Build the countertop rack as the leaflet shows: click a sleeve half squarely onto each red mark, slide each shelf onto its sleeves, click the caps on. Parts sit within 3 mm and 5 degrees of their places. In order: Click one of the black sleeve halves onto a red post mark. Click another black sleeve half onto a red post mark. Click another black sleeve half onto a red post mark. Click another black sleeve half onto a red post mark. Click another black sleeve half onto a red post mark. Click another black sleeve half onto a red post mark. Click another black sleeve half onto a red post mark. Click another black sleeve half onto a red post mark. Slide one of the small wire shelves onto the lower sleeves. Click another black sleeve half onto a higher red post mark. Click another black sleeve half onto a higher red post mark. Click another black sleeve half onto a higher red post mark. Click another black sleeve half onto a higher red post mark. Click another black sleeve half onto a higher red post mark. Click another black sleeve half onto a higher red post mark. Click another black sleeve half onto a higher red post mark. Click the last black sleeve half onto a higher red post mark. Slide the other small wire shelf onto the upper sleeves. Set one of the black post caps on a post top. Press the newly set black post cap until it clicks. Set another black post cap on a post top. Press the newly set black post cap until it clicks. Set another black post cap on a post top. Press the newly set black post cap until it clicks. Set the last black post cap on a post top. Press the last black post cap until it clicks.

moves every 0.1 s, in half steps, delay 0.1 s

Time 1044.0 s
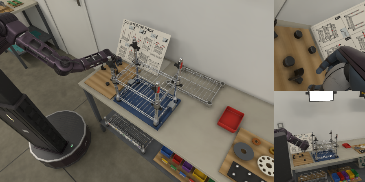C549 R453711488514599497515501599014t512521605i513558605m505537562r492534555l482533550e395649426

R498504504503500501500
R497498499
R497498499500500500500
hold
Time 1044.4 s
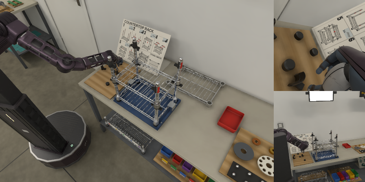C549 R453713490512599499513499599014t512521605i513558605m505537562r492534555l482533550e395650430

R498502501
R497524499
R497548499
R499558498
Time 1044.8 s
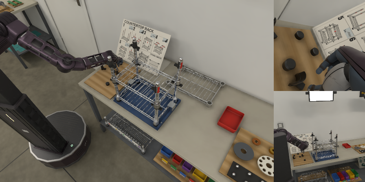C549 R453715490512599499513500599014t512521605i513558605m505537562r492534555l482533550e395650432

R498554501
R498540501499498498500
R496526500
R497510499
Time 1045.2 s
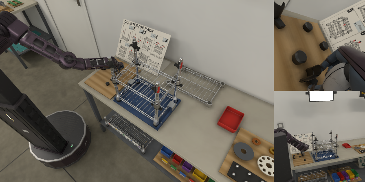C549 R453726490512599499513500599014t512521605i513558605m505537562r492534555l482533550e394652441

hold
Rt500501500
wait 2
Rt500506500i500496500
hold
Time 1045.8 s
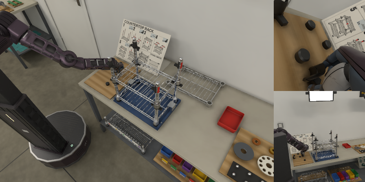C549 R453727490512599498512500599014t513521605i513558605m505537562r492534555l482533550e394652442

Rt500506500i500495500
Rt500507499i500495500
Rt500507499i500495500
Rt500507499i500495500
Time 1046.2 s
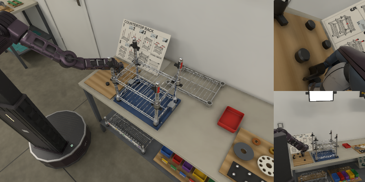C549 R453727489513599498512500599007t512525605i513552605m505537562r492534555l482533550e394652442

Rt500502499i500498499
Rt501507498i501494498m500500499r500500499l500500499
Rt501509497i501492497m500500497r500500497l500500498
Rl501500498
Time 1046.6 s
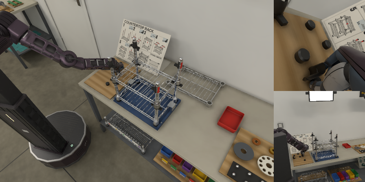C549 R453727490513599498512500599003t512528604i513551605m505537562r492534555l482533550e394652442

Ri502491497m500500497l501500498
Rm500500497r500500498l501500498
Rr500500498l500500498
hold
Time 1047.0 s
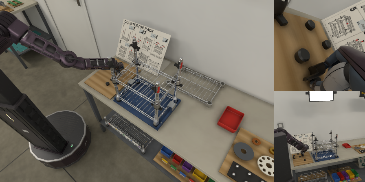C549 R453727490513599498512500599003t512528604i514550605m506537558r492534552l483533547e394652442

Rm500500497r500500498l500500498
R497494499
R497468499
R499436498m500501498r500501498l500501499
R496408493500502500500
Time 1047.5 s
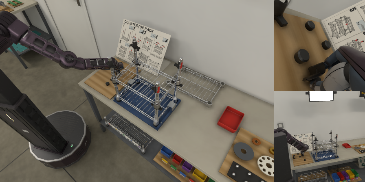C549 R453725490512599498512500599003t512528604i514550605m506537555r492534550l482533545e394652440

R493392485503506501500
R488388474506508501500
R491388463507512500500t502508498r499501499l500501499
R495388456507514500500e492466422
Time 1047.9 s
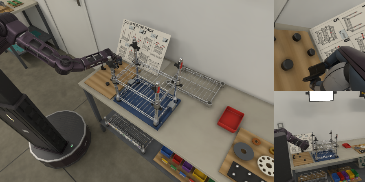C549 R452706487513599499515499599003t512528604i514550605m506538553r492535548l482534544e396647423

R500388452509514499500
R509390451509512499500
R518390450509512499500
R528394451509510499500
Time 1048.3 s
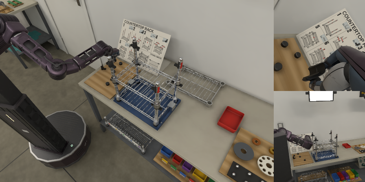C549 R452684478513599504524493597003t513528605i514550605m506538553r491536547l482535543e394640408

R533396452508510497500
R539398453506510498500
R542396454506510498500
R543400456506510498500
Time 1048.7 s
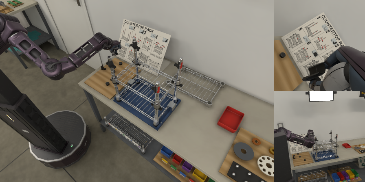C549 R459663468515599508531487594003t513528605i514550605m506538553r491536547l482535543e395634403

R544404457507508496500
R538418463505508497500e522460500
R529436474503506498500e517454494
R516464487e510466493
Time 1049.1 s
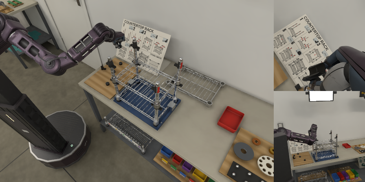C549 R468644459517598512536482592003t513528605i514550605m506538553r491536547l482535543e399627403

hold
R498498501
hold
hold
hold
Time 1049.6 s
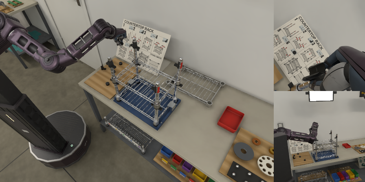C549 R470640457518598512537482591003t513528605i514550605m506538553r491536547l482535543e400623402

hold
R498500504
hold
hold
R498498504
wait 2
B499498500
B496493500
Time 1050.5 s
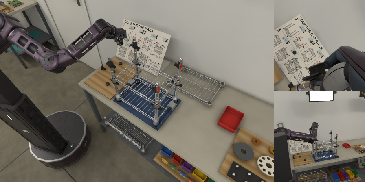C549 R470640458518598512537482591003t513528605i514550605m506538553r491536547l482535543e400623402

B491484500
B485475500
B480467500
B477461500
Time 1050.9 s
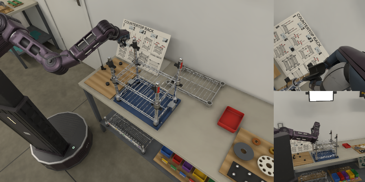C549 R476640452518598512537482591003t513528605i514550605m506538553r491536547l482535543e405623398

B473455500
B470451500
B468447500
B467445500
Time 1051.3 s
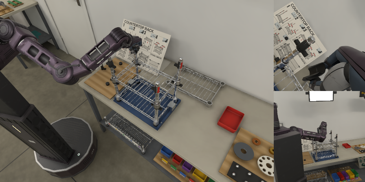C549 R492640436518598512537482591003t513528605i514550605m506538553r491536547l482535543e420623382

B467444500
B467444500
B468446500
B471451500
